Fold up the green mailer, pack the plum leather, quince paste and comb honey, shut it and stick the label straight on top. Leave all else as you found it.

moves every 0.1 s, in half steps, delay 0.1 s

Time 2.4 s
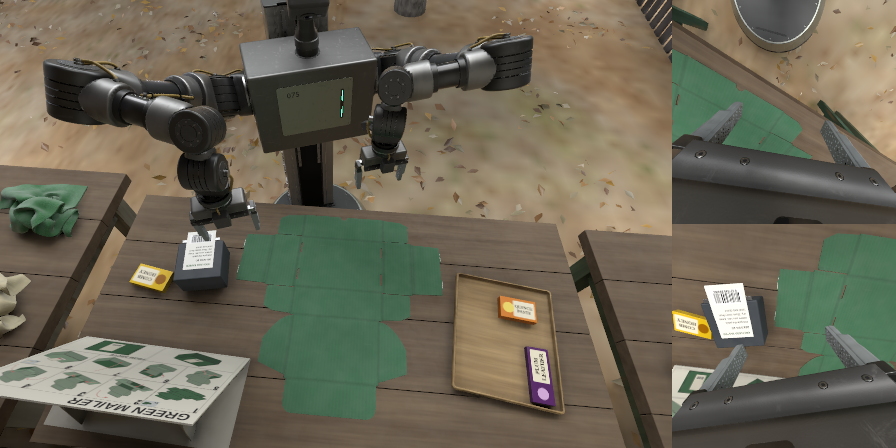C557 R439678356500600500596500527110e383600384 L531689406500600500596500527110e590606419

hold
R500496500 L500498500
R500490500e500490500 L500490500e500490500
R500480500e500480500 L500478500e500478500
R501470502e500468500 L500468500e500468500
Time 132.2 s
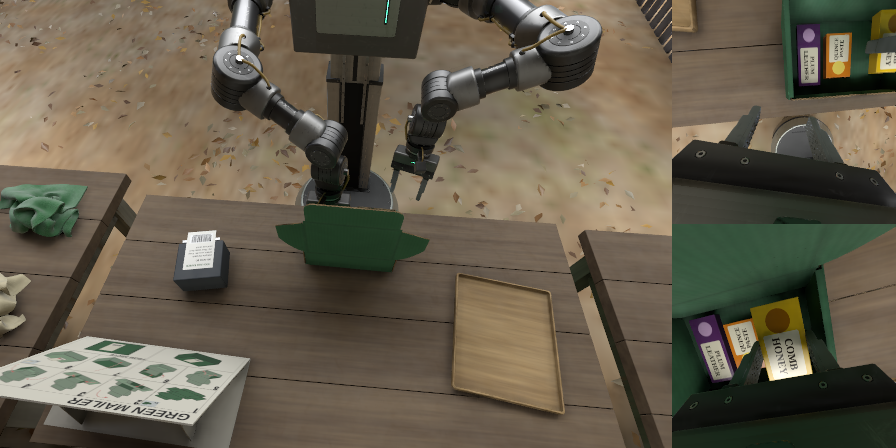C557 R495710374497597475400500510057e448614412 L549689395490596475407500537064e608592404

R500542500500500500510
R500518500500500500508
hold
hold
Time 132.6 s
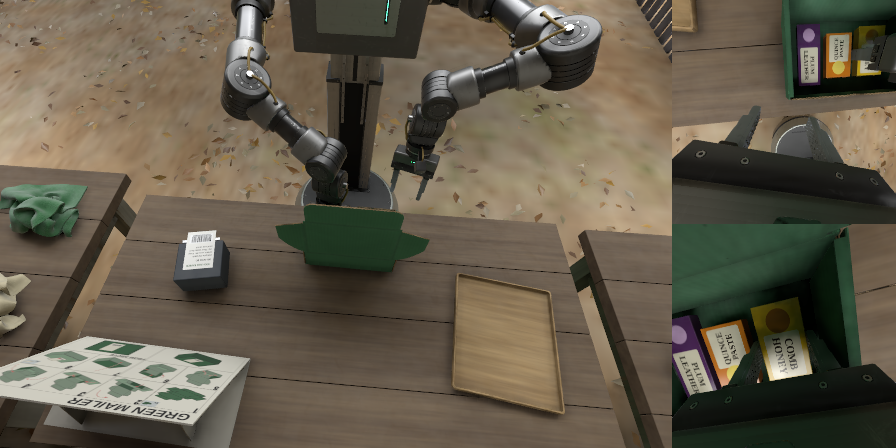C557 R495720374497597475400500510066e450621414 L549689395490596475407500537064e608592404

R498500501
hold
hold
R500500500
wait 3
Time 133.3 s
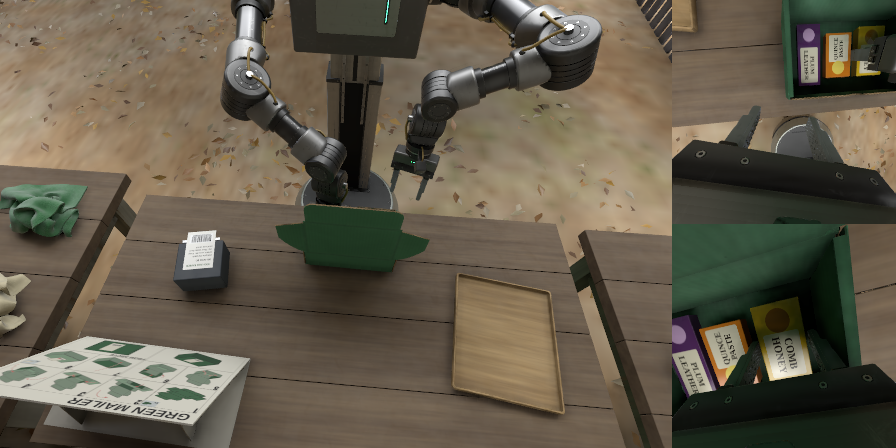C557 R495720374497597475401500510065e450621414 L549689395490596475407500537064e608592404

hold
R497500500
R494500499
hold
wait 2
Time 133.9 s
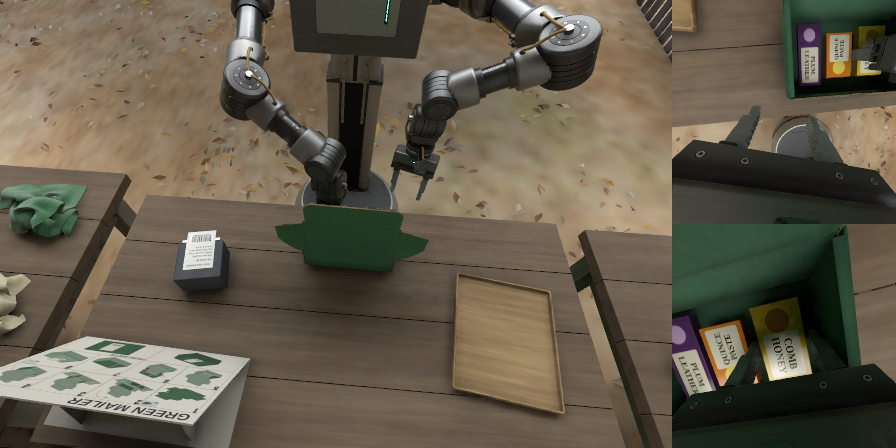C557 R495720374497597475400500510065e449621414 L549689395490596475407500537064e608592404

R500450500 L515492467485502517500
R503402503 L530484435468502534500
R506376508e483410485 L544480421459500541500
R508386517497498500500e480420491 L547478421457500542500
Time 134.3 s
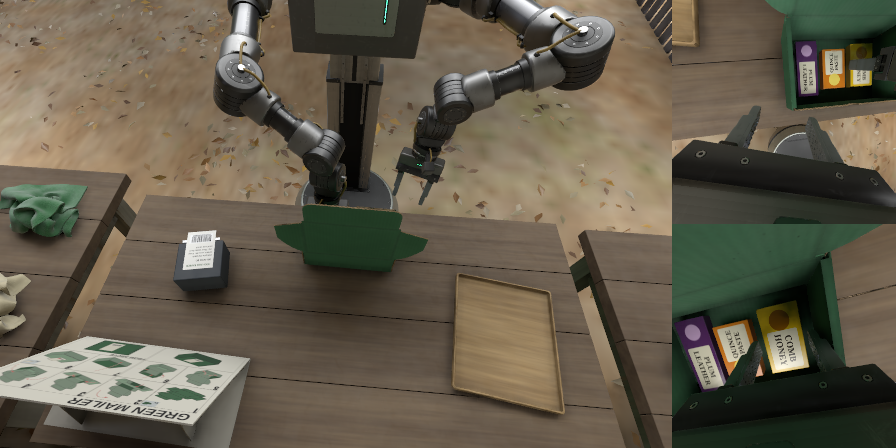C557 R494711374498597474401500510065e447615412 L551688389479592466408493538064e621595409

R496416521483494495500 L546476417456500544500
R479454525468490492500 L543478414454500542460
R469478522456486487500 L542476412454500542460
R468490518450484486460 L539476412456500541460e534558555
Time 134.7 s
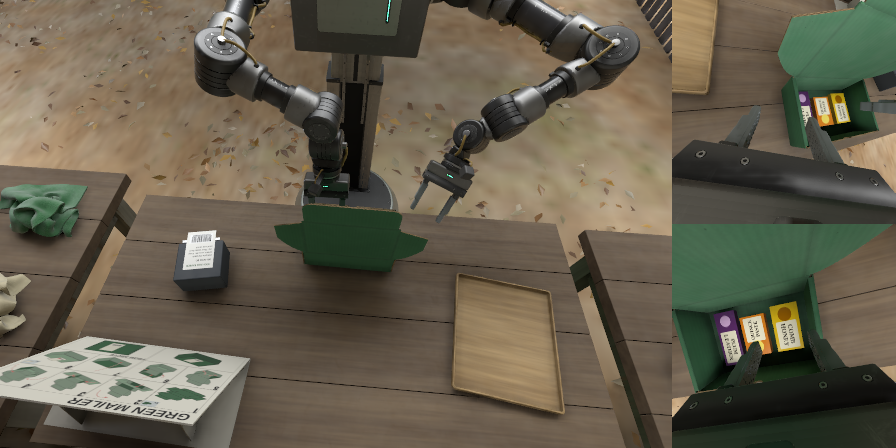C557 R494693378501593463400503506065e439603412 L560684372455569443412478542064e647609429

R467498519449482485460 L528480408461500537460e505550522
R469498520449482485460 L513486407467500529462e480544491
R473500514462486487460e396556543 L492494427480500516500e470532478
R478502508474492493462e423546539 L479498452
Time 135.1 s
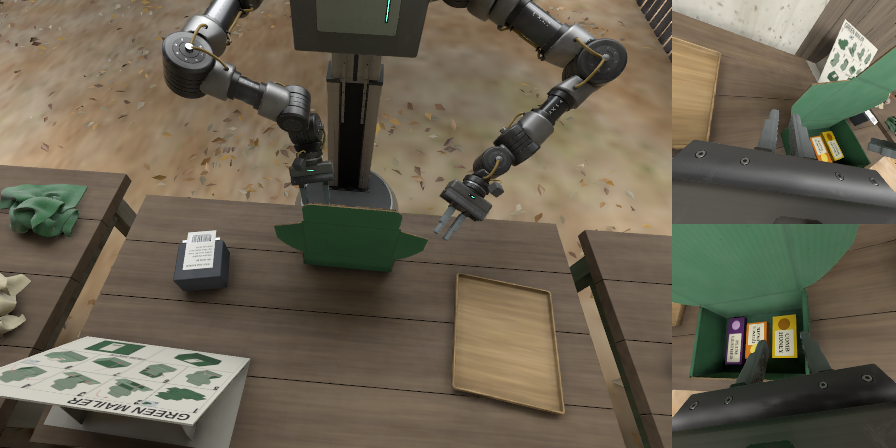C557 R488692382516573434401513491038e420609417 L565680354441539429419468550009e649619434

R488502504481494495500e450528527 L474500465
R494500505482494494500e470512517 L479502468
R497502505482494494500e486506508 L481504467
R491500502482494494500 L479504468
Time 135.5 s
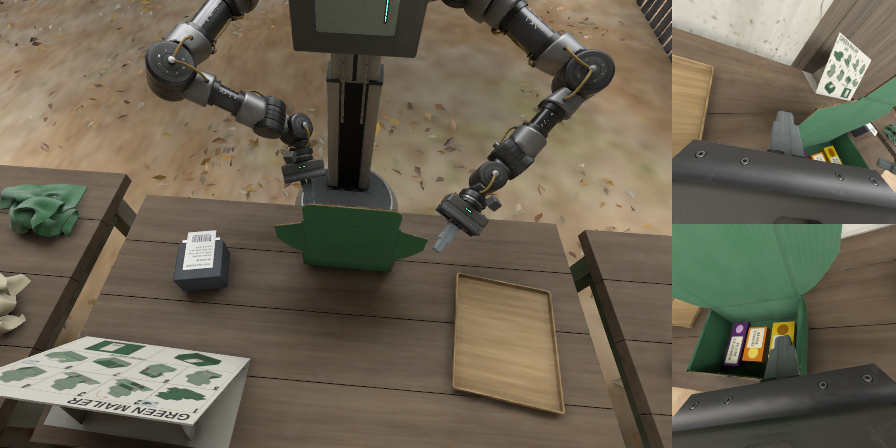C557 R485692383522562424402515484000e408616423 L561680345440535428420468551000e643622429

R487510497481494495500e519526498 L482502478
R487520490478494495500e522556505 L492498491
R490528490477494493500e520576515
R495518494482494494500
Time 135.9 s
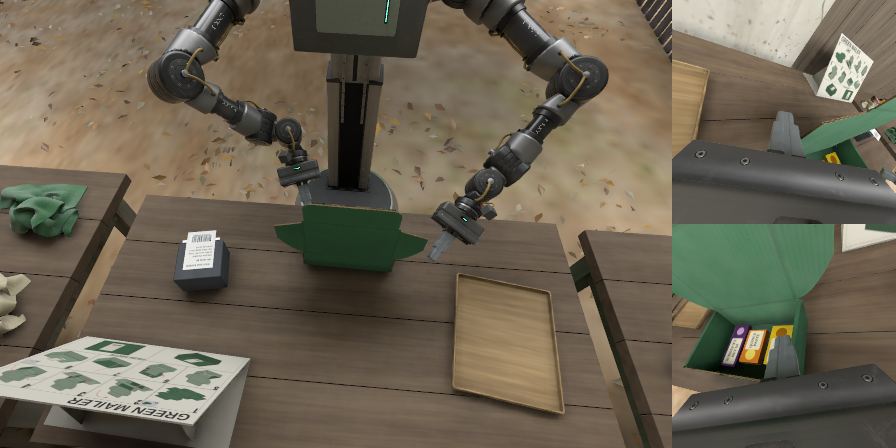C557 R482695383527551418404515478000e410621423 L558681341440535428420468551000e640623426

R497506497490498498500
hold
hold
hold
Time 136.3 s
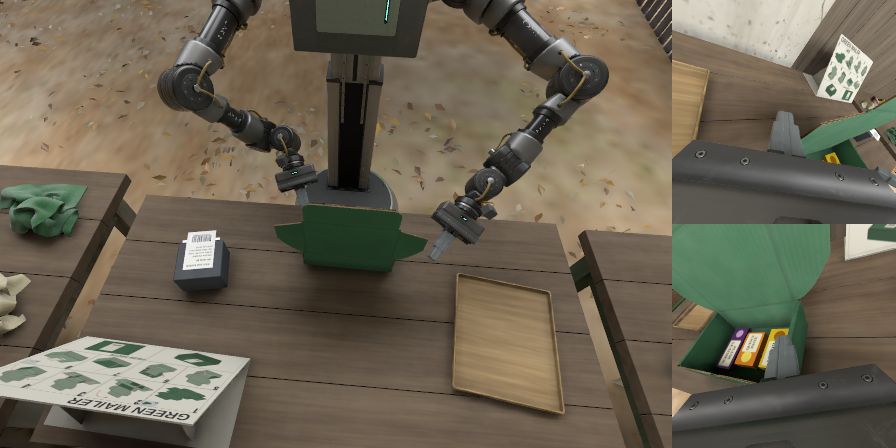C557 R481697383529544415404515475000e412629425 L558681341440535428420468551000e640623426

hold
hold
L497500500
L496500501
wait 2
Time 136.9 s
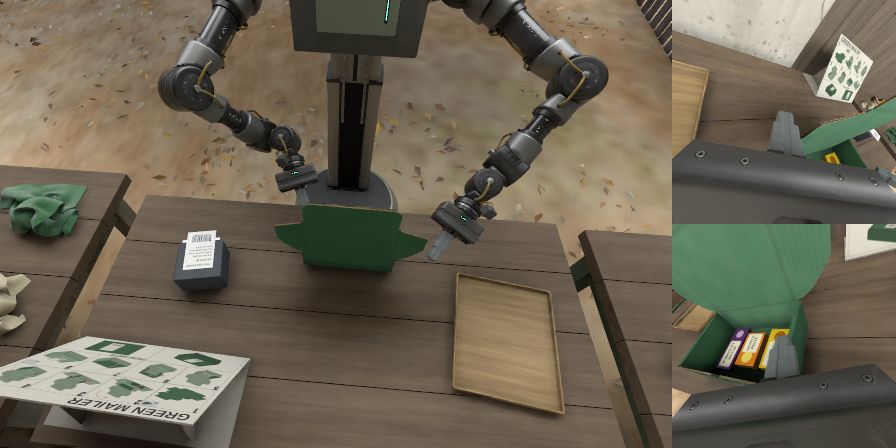C557 R482697383529544415404516475000e412629425 L557681341440535428420468551000e639623426

hold
R497508503
R494516502e486514511
R494520502e484524518
R496520501e485524517
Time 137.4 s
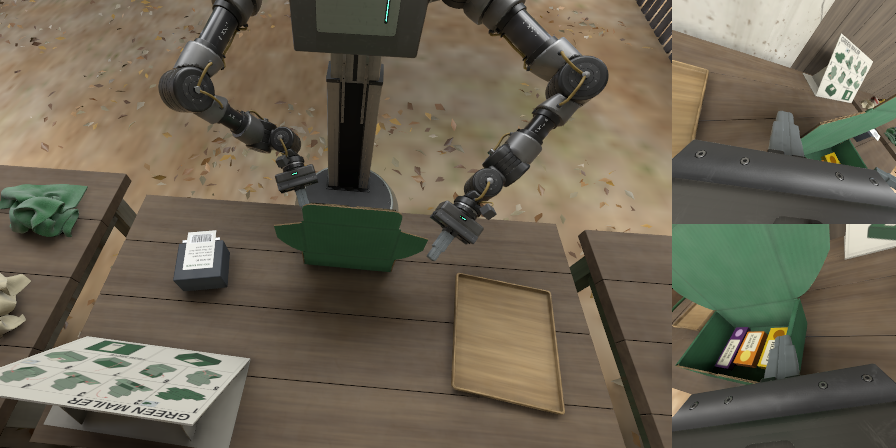C557 R481699383530544415405516475000e411630426 L557681341440535428420468551000e639623426

R498524501e491524515
R501532502e496526514 L498500501
R501532504e498520510 L488502510501500502500
R501532504 L475504523
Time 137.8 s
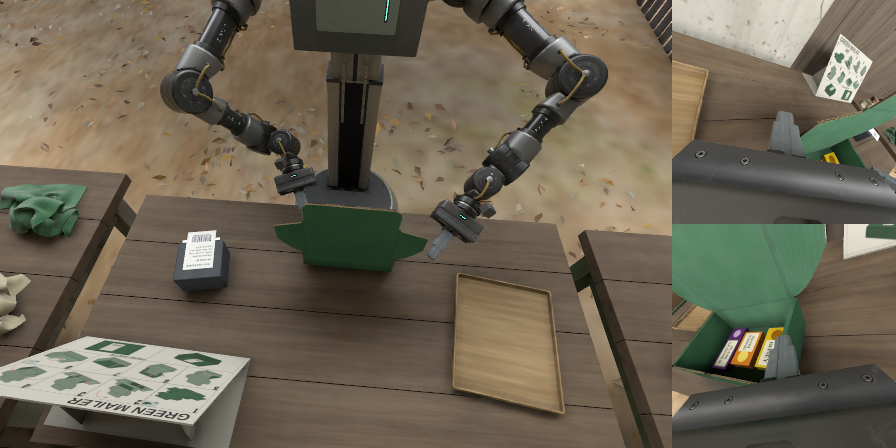C557 R480700382530541414405516475000e409635429 L557680341440535427420469551000e639623426

L474506544
L479506566
L465512577501502502500
R504528505 L453516572
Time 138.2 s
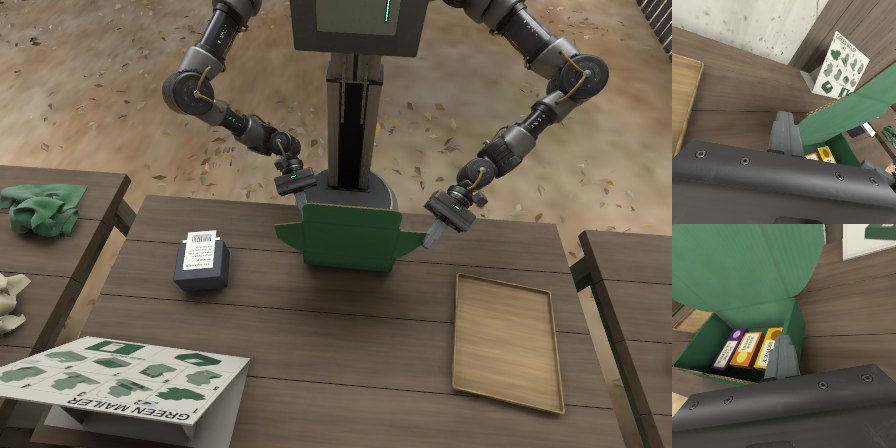C557 R480701382529540413405516475000e409636430 L554680351441534427420468550000e642624428

R504528505508496504500 L440518553501498502500
L434516536502494499500
L427520515503496497500e451528471
L423524498506498495500e442518460
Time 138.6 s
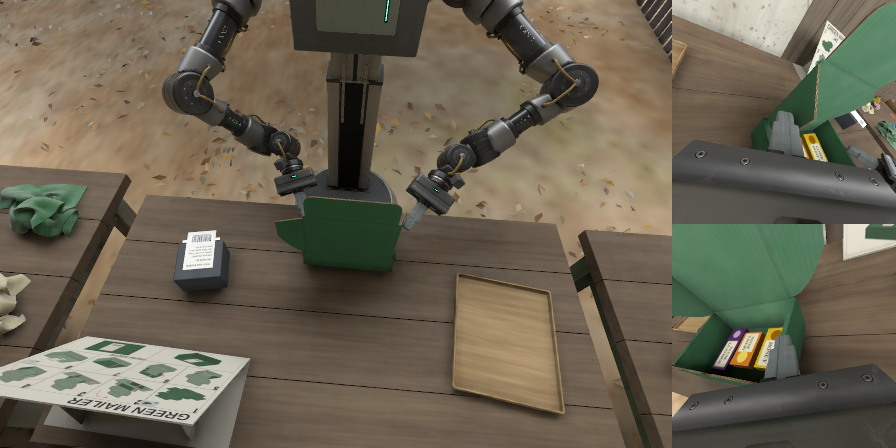C557 R480701382530540413405517475000e409636430 L544682363442534426419468549000e639631429

L428522471511496494500
L439518449514492492500
L454514434515490490500
L469516430517488489500
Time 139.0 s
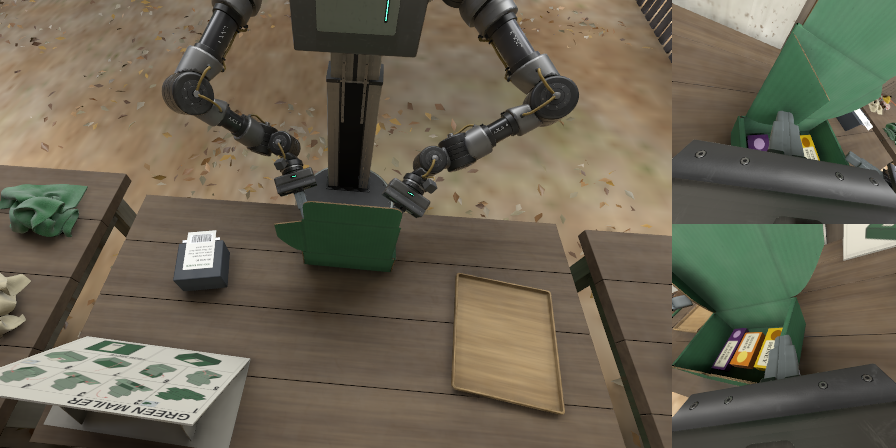C557 R480701382530540413405517475000e409636430 L530686360446541426416468544000e626633420

L482522433517486489500
L487526439515486490500
L493522462511490494500
L497514490
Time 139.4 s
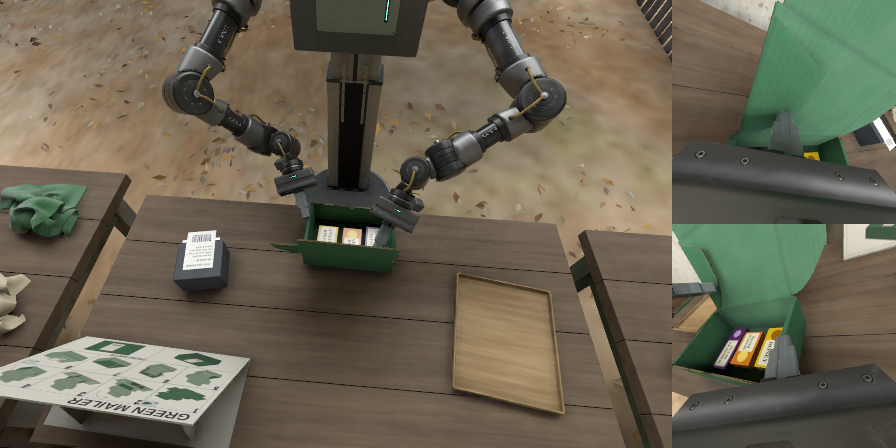C557 R480701382530540413405517475000e409636430 L525689347457552426410471532000e615630413

L504500540497504497500
R501520504 L511490586492508496500e545498520
R492484499507494499500e459482516 L520488610488510494500
R475444492505492493500e415466535 L529490615488510494500
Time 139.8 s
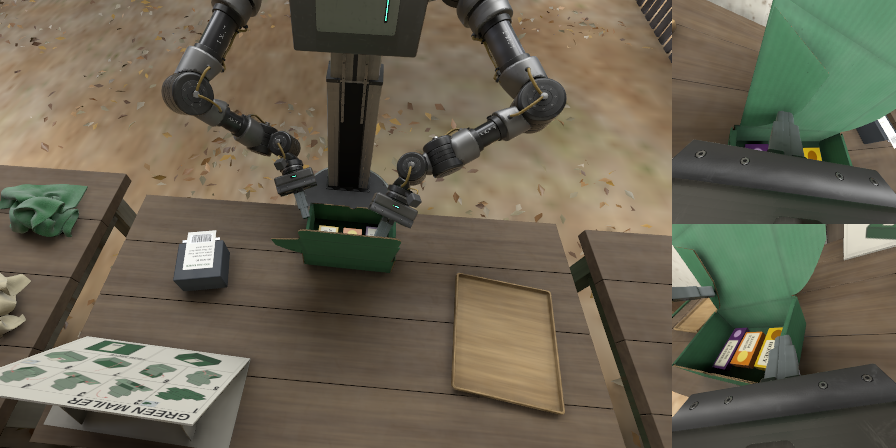C557 R480701382530540414405517475000e409636430 L526689354458552426409473533000e617630414

R446422469501492486500e391450552 L544502608488508494500
R424430454499492486500e391448562 L563516593485508494500
R411446444499492486500e405448561 L572542555486506496500
R414454438499492486500 L568562514487506497500
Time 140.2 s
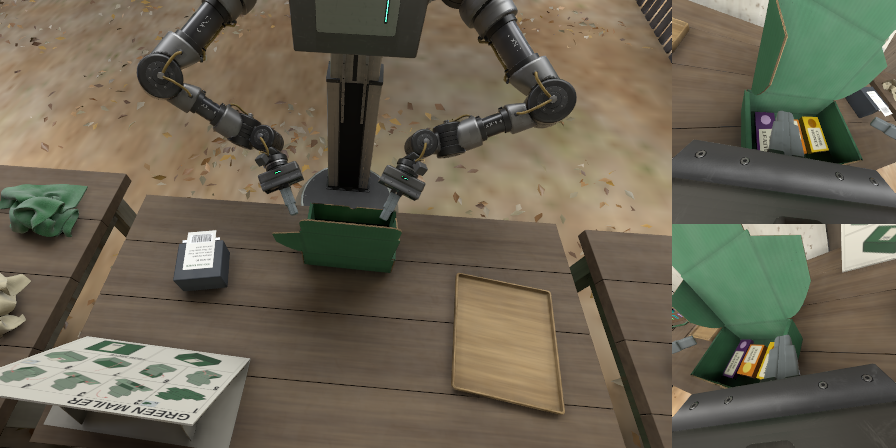C557 R471689377537539416408524470000e390629440 L534689375455547424411481541000e629635423

R432464422500494487500 L543556496
R456474407500496490500 L519538498
R495488399 L503522500
R526500405e556496445 L500520500
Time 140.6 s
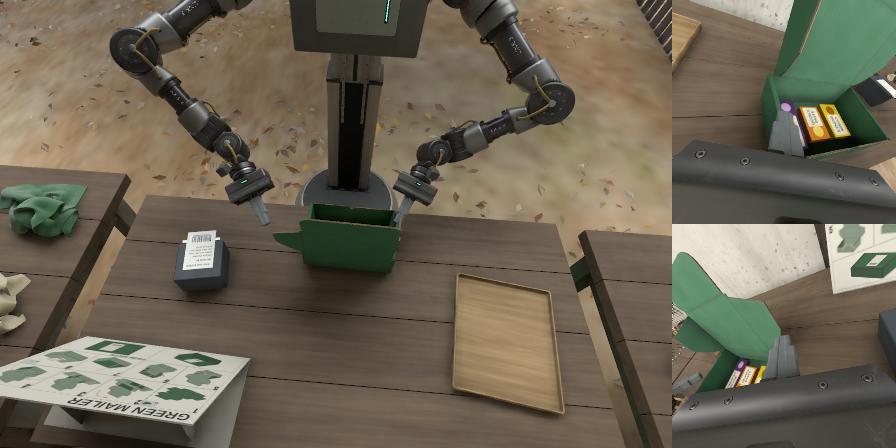C557 R457681362544534417411532466000e381619444 L543699377454544423412484544000e634640430

R532502438 L501524502
L503534503
R502504496 L501534504
hold
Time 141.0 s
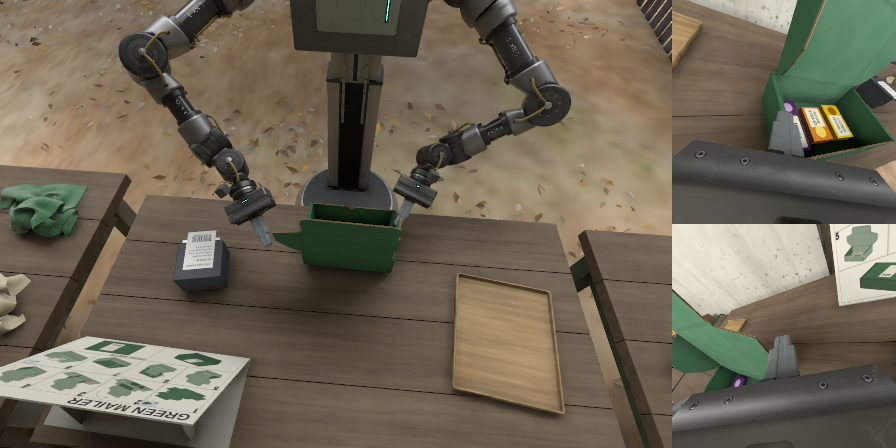C557 R461681349544534417412532466000e389619437 L544700376453541422412483544000e633642431

R499506496 L497530505
hold
hold
hold
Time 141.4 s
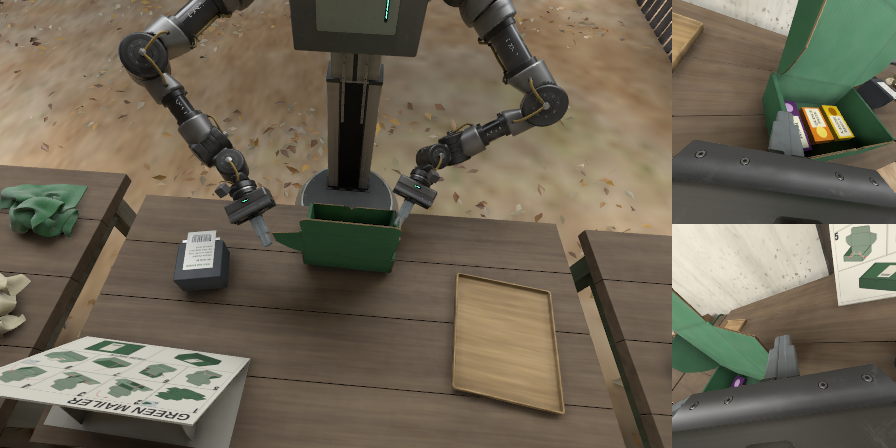C557 R461681349544534417412532466000e389619437 L544701376453540421412483544000e633643431

hold
R498506494
R498506491
hold
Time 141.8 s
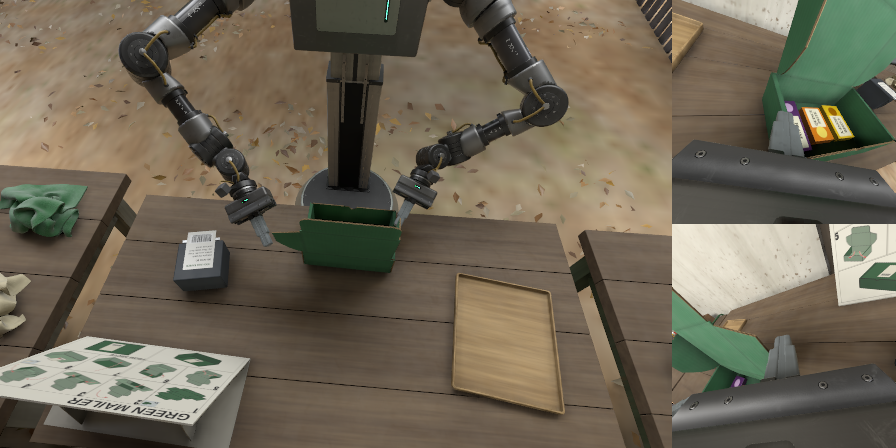C557 R460681349544534417412532466000e389619437 L544701376454540421412483544000e633643431

hold
R498504494
R497508490
R499510486
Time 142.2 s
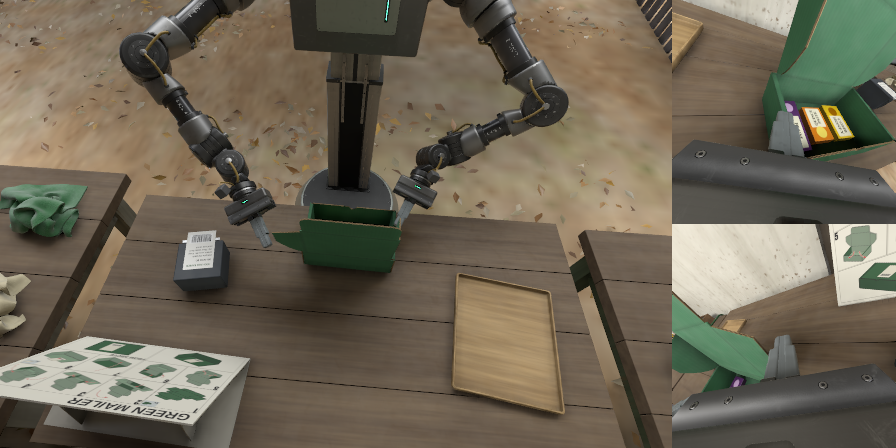C557 R460681348544534417412532466000e389619436 L544701376454540421412483544000e633643431

R511508494
R524502514
R531496539
R534494558
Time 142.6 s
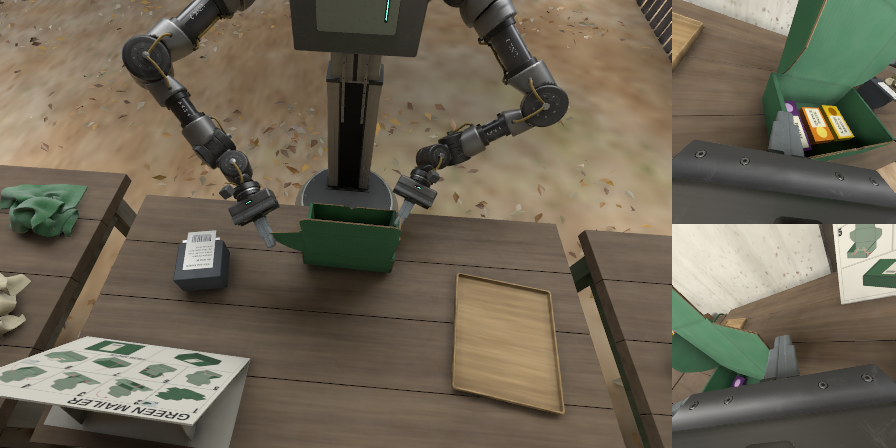C557 R463682350544534417411532466000e390620436 L544701376453540421412483544000e633643431

R546498566e497510505
R559502563502500499500e509518498
R569508547502504499500e528530487
R573510526500506500500e544534478
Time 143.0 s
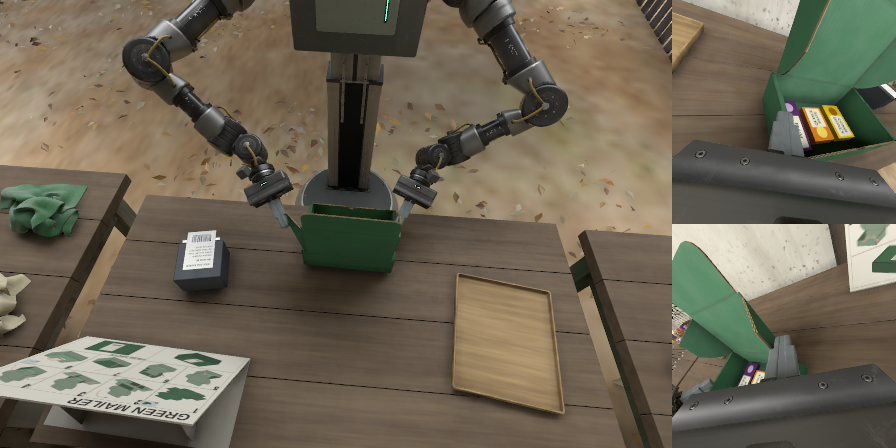C557 R472681363543534416411532467000e389622438 L544701376454540421411483543000e633643431

R573518505504504502500
R575524488508502504500
R566526464511504504500
R554528446512508506500
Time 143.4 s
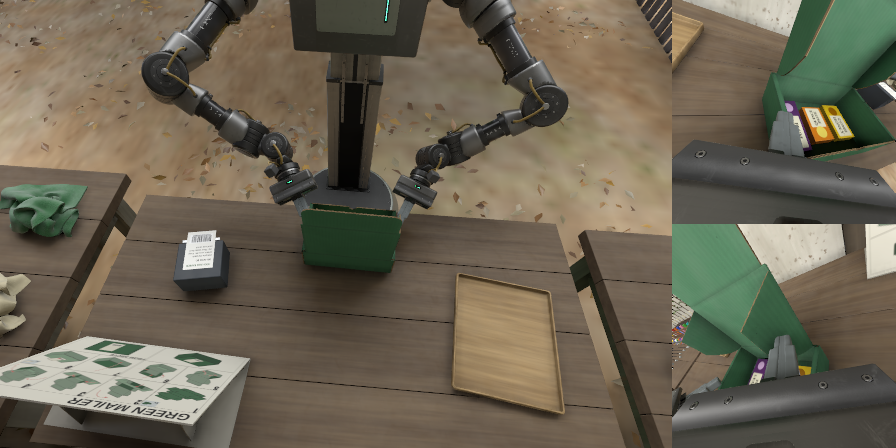C557 R486684364540537416410532471000e399627432 L544701376454540421411483543000e633643431

R535526435516510507500
R521526437519512508500
R506524441519514508500
R501526450519514508500
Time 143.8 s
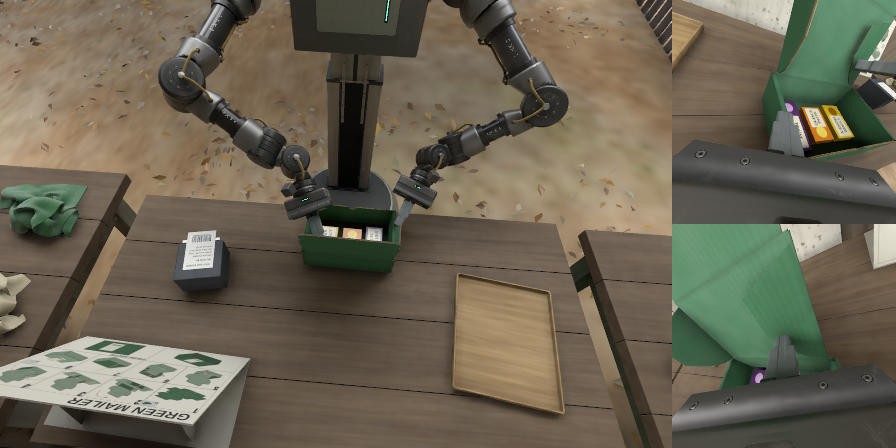C557 R493688353532548418406530482000e411627425 L544701376454540421412483543000e633643431

R500520469514510504500
R502514490507506499500
R503502529510514484500
R502494560518526465500e472522520
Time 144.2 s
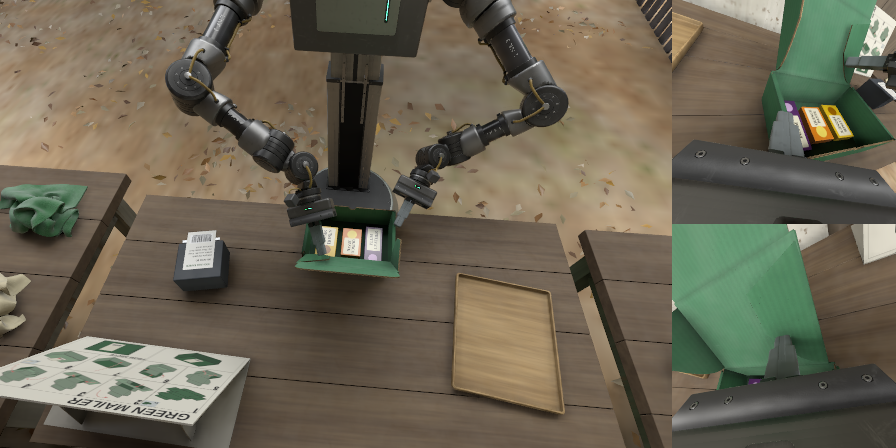C557 R493690349525554420405530491000e416627422 L544701376454540421412483543000e633643431

R503482567523534456500e469528525
R506470555525536454540
R508452529523536456540
R509438505523536456540
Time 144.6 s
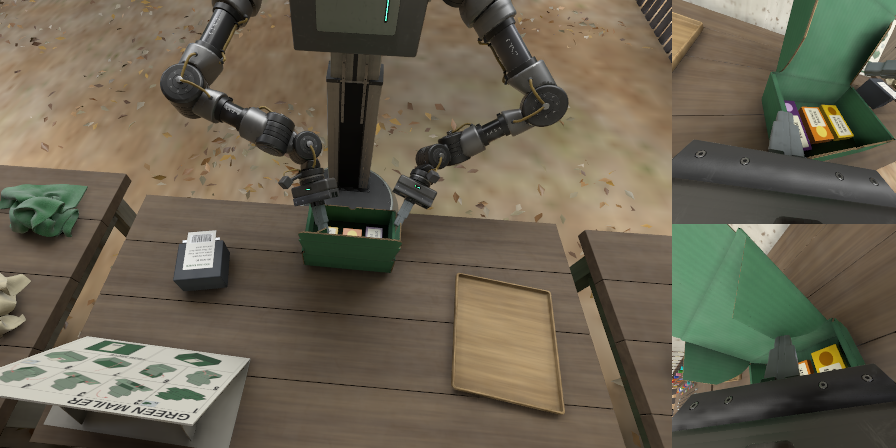C557 R494685361523559423419556519000e411632427 L544701376454540421412483544000e633643431

R510426487522536454540
R511422476522536454540
R512420470523536456540e545484474
R513418469523536456528e552470469
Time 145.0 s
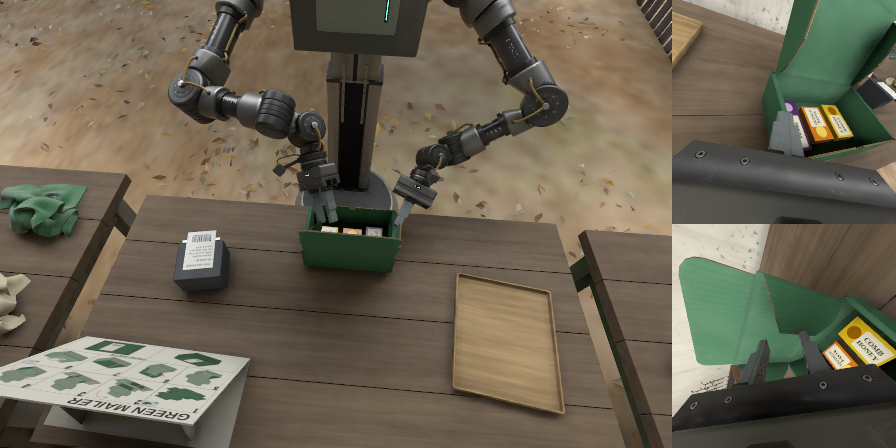C557 R496669359524562426449573545050e415636426 L544701376453540421412483544000e633643431

R512416467523538456500e546456465
R512418467523536456500e531432465
R510420468523536456500e518406465
R509424470523534458500e510400471
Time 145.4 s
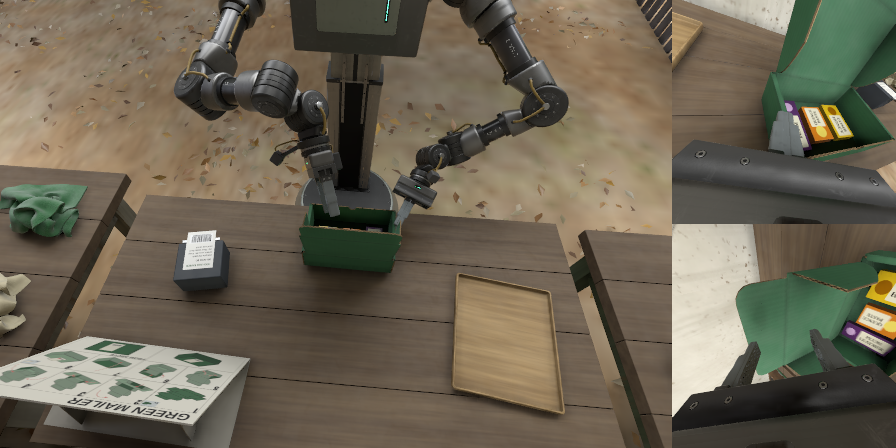C557 R499652354526566429487575565070e424627420 L544701376453540421412483544000e633643431

R506452479515524475500e508430481
hold
R499504496
hold
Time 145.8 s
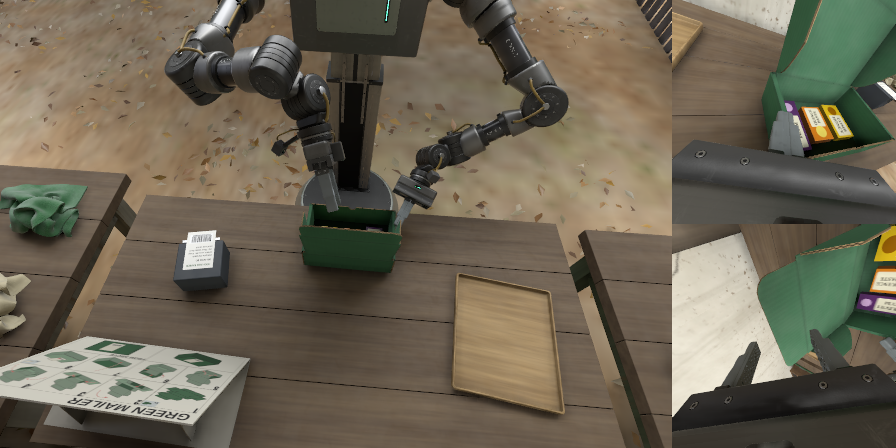C557 R500643351526568431508569572070e426613416 L544701376453540421412483544000e633643431

hold
hold
R501504494
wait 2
R499504493
hold
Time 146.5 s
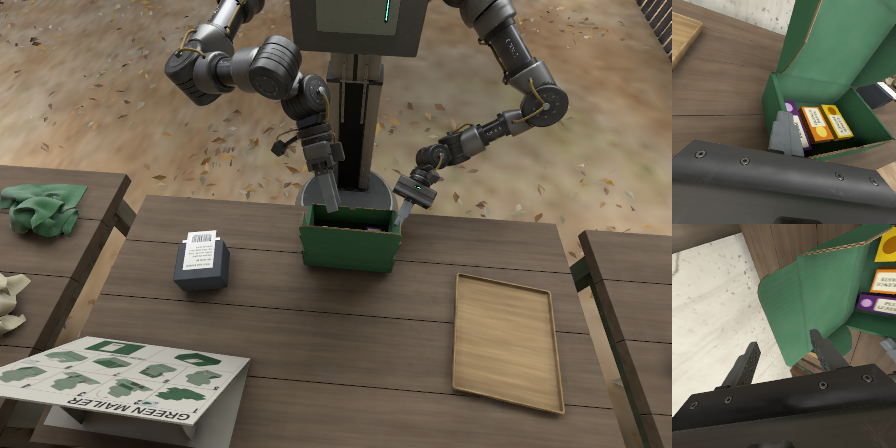C557 R500643351526568431507570572070e426613416 L544701376453540421412483544000e633643431

hold
hold
R502514477
R507524458500498497500
R510532448
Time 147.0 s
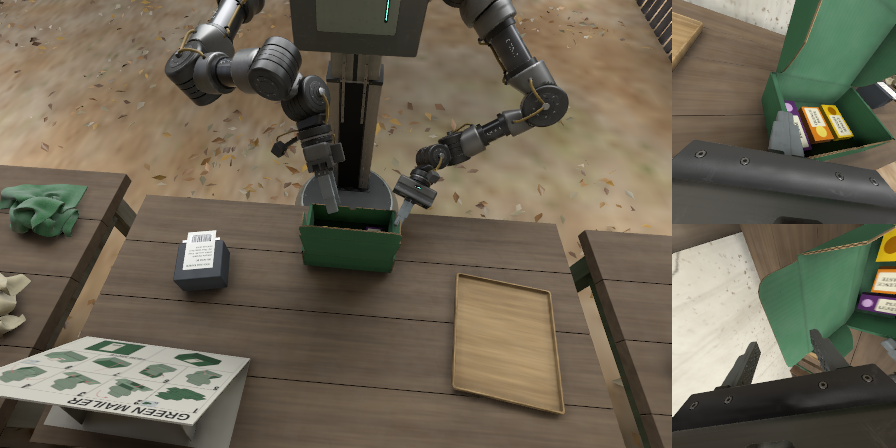C557 R500644350526568431507570571070e426613415 L544701376453540421412483544000e633643431

R508532450500498500500
R508530450
R508530452498498501460
R506526475496500501500
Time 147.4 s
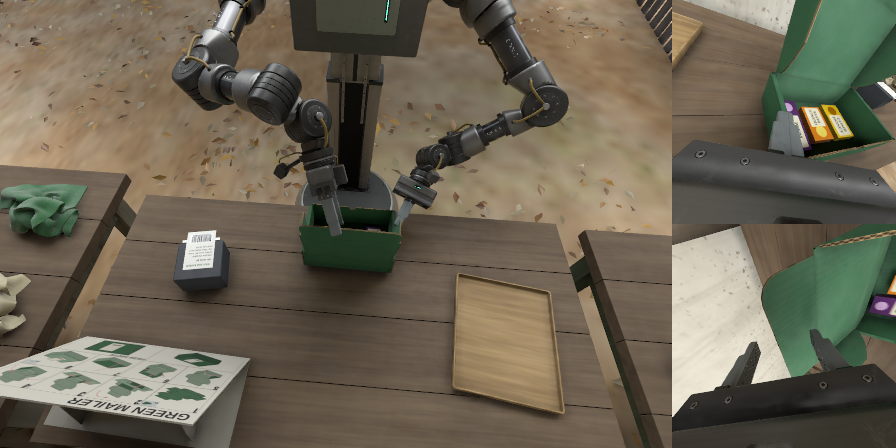C557 R502650340527568432507569572070e429616415 L544701376453540421412483544000e633643431

R501522502492500499500
R501520517492500499500
R501518520490500500460
R500530526491500502500
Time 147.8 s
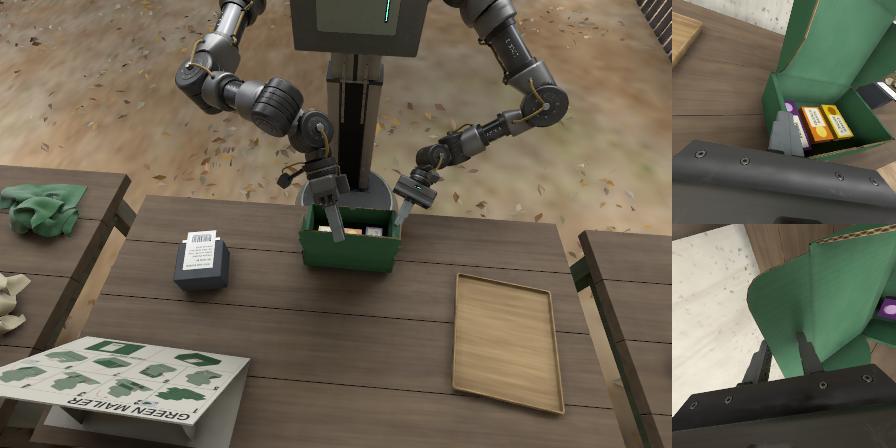C557 R503653339528564429507573568032e428620416 L544701376453540421412483544000e633643431

R501542527490500503500
R501528520486500501500
R502522522483500501500
R501522520476500502500
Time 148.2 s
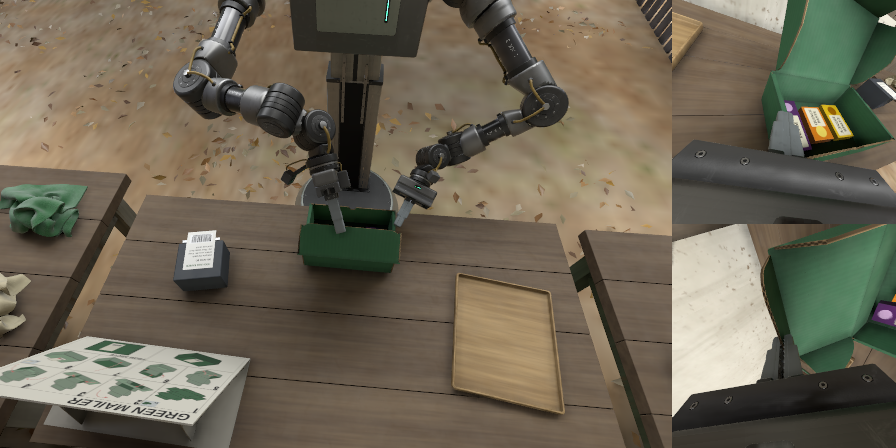C557 R504658345527559424506578562003e424626419 L544701376453540421412483544000e633643431

R502528519468500502500
R501530514464500503500e472492507
R502526509466498502500e493460488
R501522502468498502500
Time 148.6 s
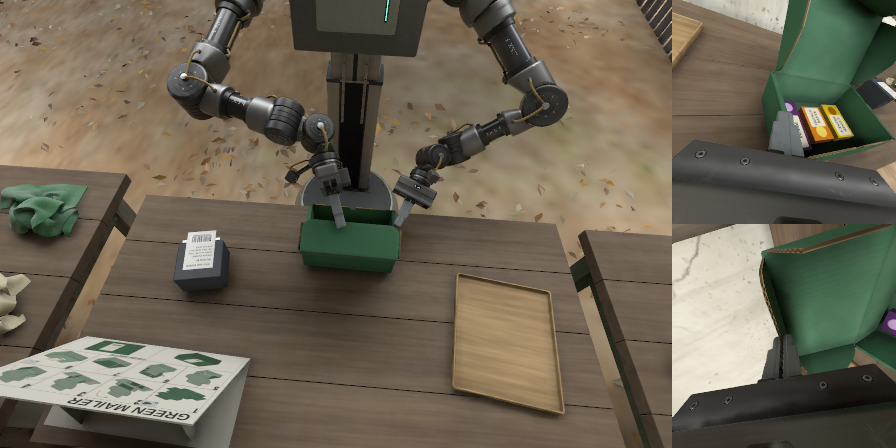C557 R504661350526541412505590543002e418628422 L544701376454540421412483544000e633643431

R502520496470498504500
R501520494467500504500e559500483
R501518492464500503500e559536496
R500514490463500502500e551572513
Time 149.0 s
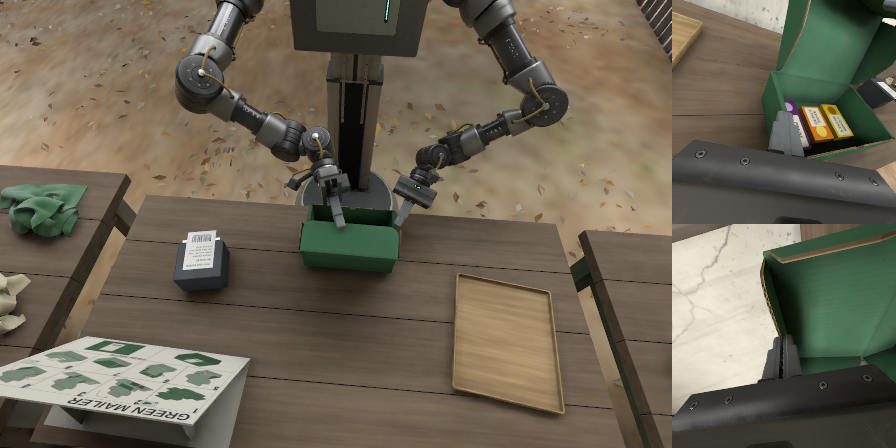C557 R504664351526519405502598520002e425622418 L544701376453540421412483544000e633643431

R501512489461500503500e541592526
R500510487458502503500e539596535
R499508486458502503500e540596543
R497506484456502502500e543590547
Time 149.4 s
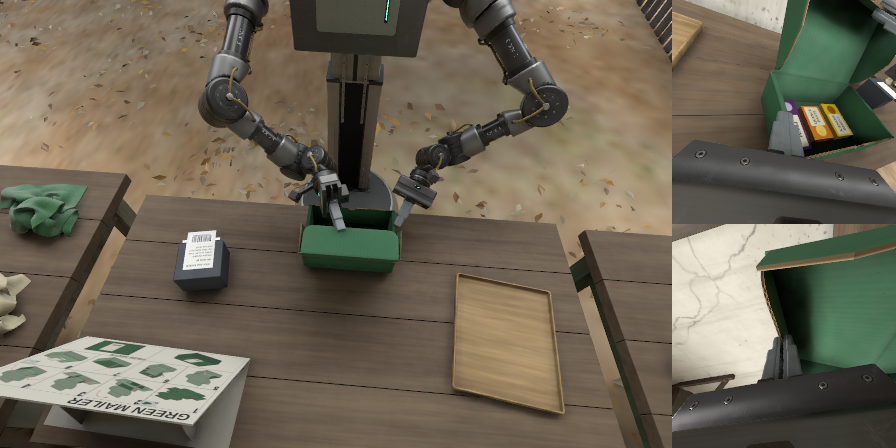C557 R504667350526495404500600495002e433639422 L544701376453540421412483544000e633643431

R497506484456504502500e550586549
R496502501463504502500e541574547
R498496532e509554539
R501490561496504501500e478538536
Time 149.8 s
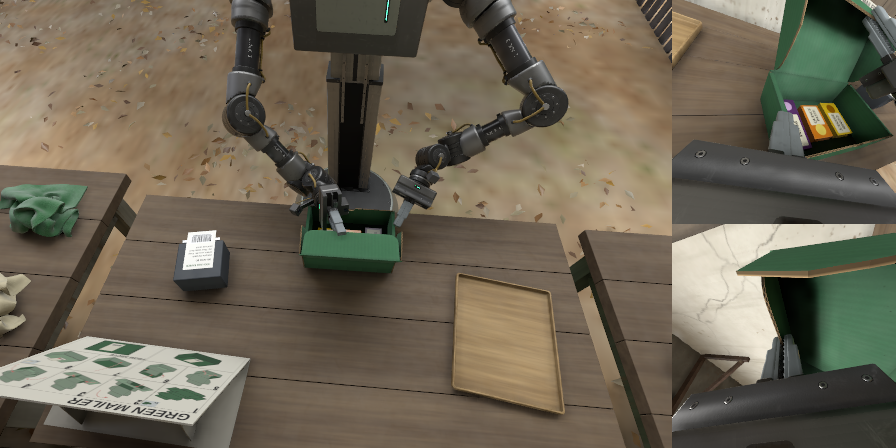C557 R504669350527471408498595469004e440655431 L543701376453540421412483544000e633643431

R503490577506502501500e464540542
R507496585510502500500e464550555
R508508586514502499500e473560568
R508522586519500498500e479566582
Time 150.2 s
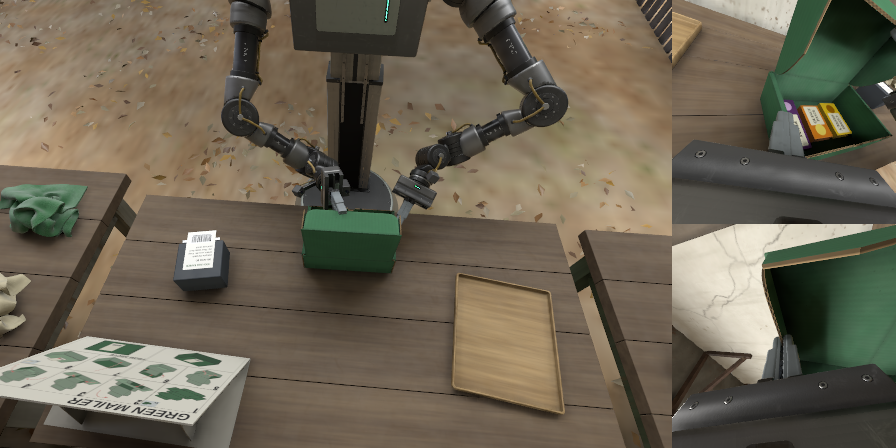C557 R505667365526473407497596472002e433663440 L543701376453540421412483544000e633643431

R509540585524500498500e487570595
R510556579530500499500e495570605
R509568572533500499500e500560602
R510564556529498497540e503542583
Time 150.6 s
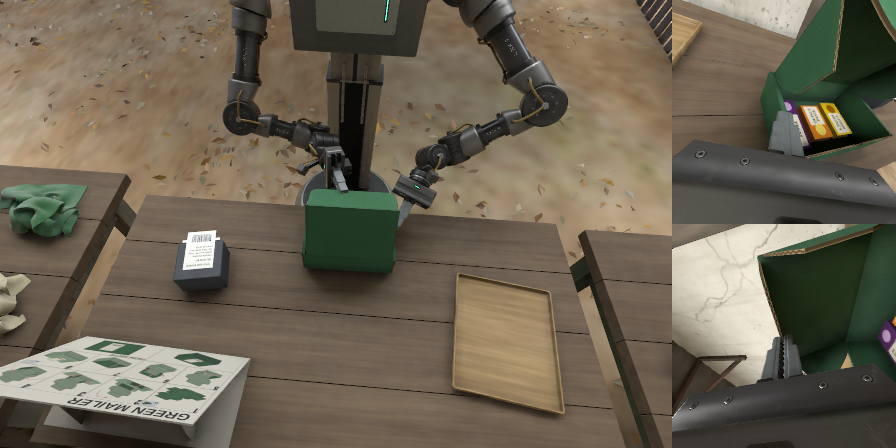C557 R506672383525484404498599484004e430677458 L543701376453540421412483544000e632643431

R509542527519498498540e502522544
R507520502512498498500
hold
R503504495
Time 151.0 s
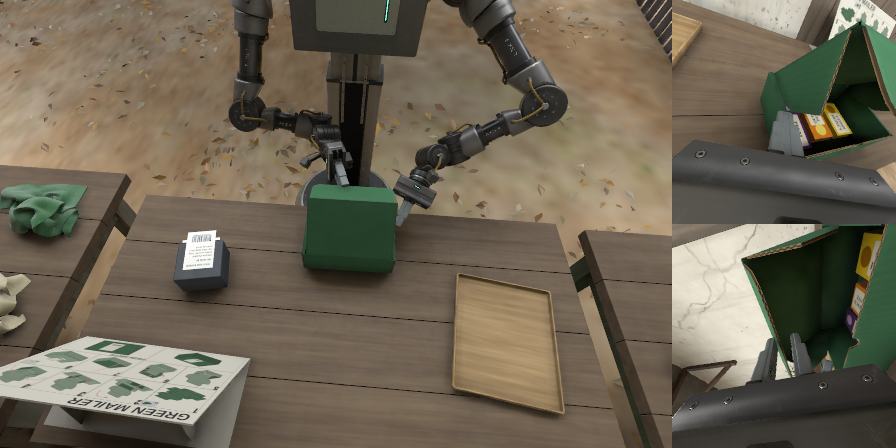C557 R507680391525495403499600495028e431682469 L543701376453540421412483544000e632643431

hold
R500494497510494500500
R500476500530480502500
R498460501544468503500
